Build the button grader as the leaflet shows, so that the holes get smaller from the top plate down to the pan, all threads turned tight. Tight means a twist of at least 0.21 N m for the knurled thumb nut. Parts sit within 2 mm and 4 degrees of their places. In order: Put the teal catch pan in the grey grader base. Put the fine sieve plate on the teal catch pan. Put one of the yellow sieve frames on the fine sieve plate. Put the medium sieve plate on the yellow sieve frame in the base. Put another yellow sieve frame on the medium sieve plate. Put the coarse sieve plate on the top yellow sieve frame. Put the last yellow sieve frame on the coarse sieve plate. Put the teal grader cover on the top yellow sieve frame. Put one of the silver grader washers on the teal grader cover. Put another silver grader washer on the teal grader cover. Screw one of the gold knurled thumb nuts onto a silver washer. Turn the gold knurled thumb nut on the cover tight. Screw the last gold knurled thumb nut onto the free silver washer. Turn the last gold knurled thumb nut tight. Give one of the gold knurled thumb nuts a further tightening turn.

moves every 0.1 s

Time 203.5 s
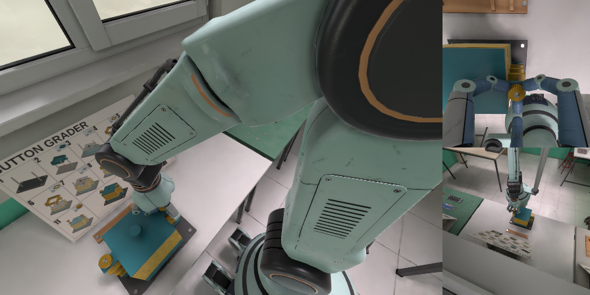C550 R459623295499600501590500543027t500479631i520508632m483513631e526508276

R500500500500468500500t500499500
R500500500500466500500
R500500500500463500500
R500500500500461500500
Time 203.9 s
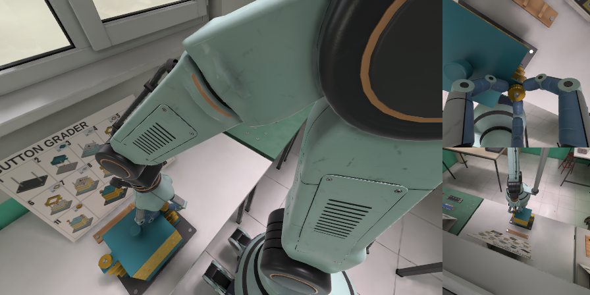C550 R459623295499600501557500582029t500477631i521508631m482513630e526508276

R500500500500464500500t500504502i496501502m501496502
R500500500500478500500
Rt500504502
Rt500499500i495498500m497500500
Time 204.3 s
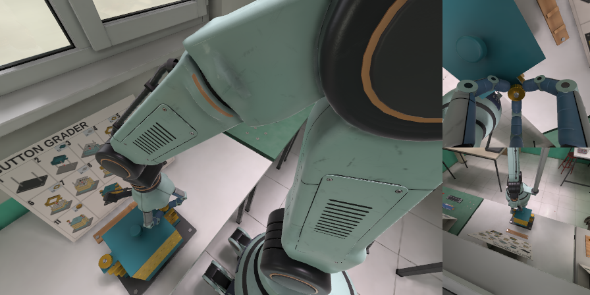C550 R459623295499600501525499597024t500480633i518510633m482511633e526508276

Rt500506496i491495494m509494494
Rt500513491i482490486m518489486
R500501500500503500500t500515490i481490484m520489485
R500500500500513500500t500512492i484491487m517490488
